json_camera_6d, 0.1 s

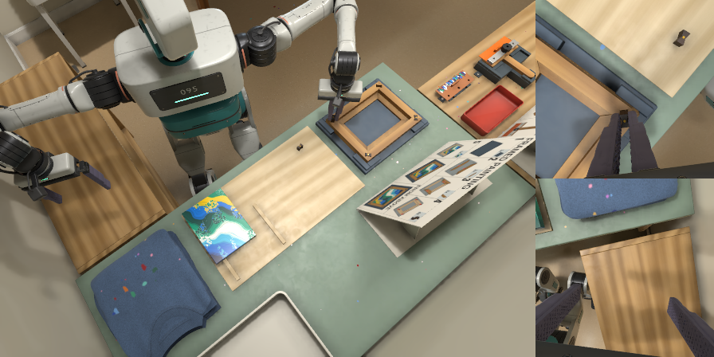R -523 36 900, 5 37 93, -96 29 -6, 128. L 229 -217 1111, 6 38 92, -99 -9 9, 12. Base. Camera 1027, -5 -37 -93
{"right": {"position": [-0.523, 0.036, 0.900], "rotation": [0.290, 0.882, -0.371, -0.955, 0.288, -0.062], "gripper": 0.128}, "left": {"position": [0.229, -0.217, 1.111], "rotation": [-0.117, 0.922, -0.370, -0.992, -0.087, 0.095], "gripper": 0.012}, "base": [0.000, 0.000, 0.000]}

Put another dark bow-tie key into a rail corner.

{"right": {"position": [-0.523, 0.036, 0.900], "rotation": [0.290, 0.882, -0.371, -0.956, 0.288, -0.062], "gripper": 0.128}, "left": {"position": [0.229, -0.216, 1.112], "rotation": [-0.090, 0.924, -0.372, -0.994, -0.063, 0.085], "gripper": 0.000}, "base": [0.000, 0.000, 0.000]}
